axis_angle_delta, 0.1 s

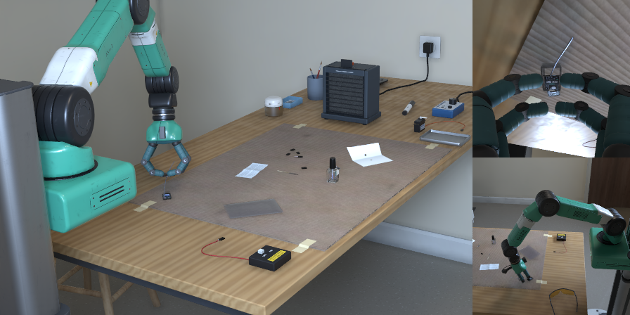R 529 144 39, -22 -15 -96, 56 -83 0, 17, tips 18 -16 131, 18 17 130, -18 12 128, -18 -11 128. Camera -916 -1122 752, 77 55 -33, 57 -82 -4

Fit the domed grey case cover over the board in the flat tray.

position: -1.3 -0.8 -0.9; rotation: 0.39 -0.45 0.80 5.0; gripper: 0.2; thumb: 0.0 0.3 -0.2; index: 0.0 -0.6 -0.3; middle: 0.0 0.0 0.0; ring: 0.0 0.0 0.0
